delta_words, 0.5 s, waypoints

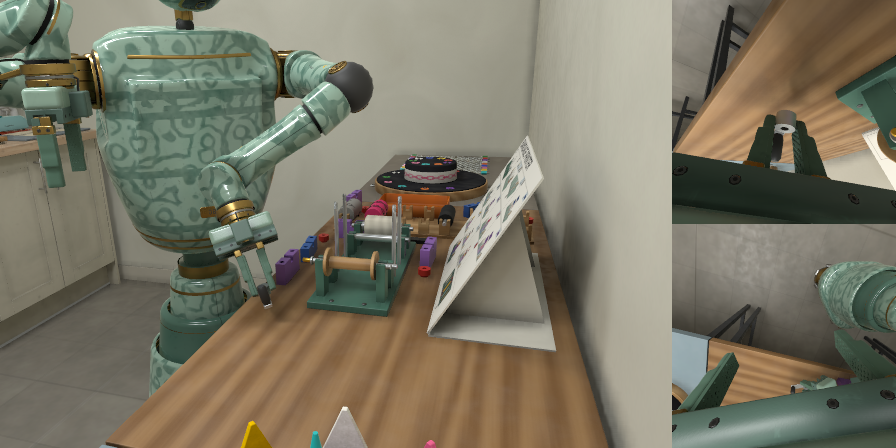R -403 143 752, 0 100 0, -21 0 98, 110. L -138 369 819, 34 81 -48, 94 -25 25, 21. Base. Camera 424, -1 30 95, 100 3 0

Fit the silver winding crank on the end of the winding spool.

R right 0 L left 26 up 4 away 34 tipaway 18 cw 24 tipright 24 close 11 B500500500
